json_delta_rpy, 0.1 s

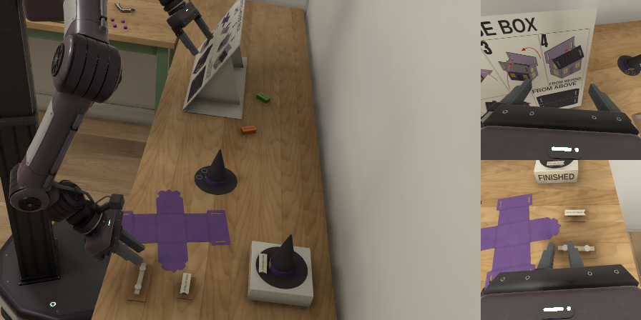R 133 -525 59, 68 -18 -71, -26 -97 0, 24. L 439 143 205, 56 -43 -71, -60 -80 0, 110. Base. Camera 2 -1275 965, 32 71 -63, 94 -30 13

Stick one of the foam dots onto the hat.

{"right": {"position": {"x": -2.0, "y": -1.4, "z": -0.6}, "rotation": {"roll": 0.1, "pitch": 0.0, "yaw": -0.8}}}
